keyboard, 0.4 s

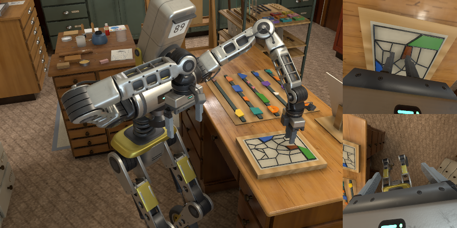R 13 579 841, 0 100 0, -73 0 -68, 110. L 455 867 1130, 1 100 0, 12 0 -99, 29. Base. Camera 931, -3 54 84, 100 5 0

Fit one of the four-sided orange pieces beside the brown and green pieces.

L> d9 r7 w101 q23 z8
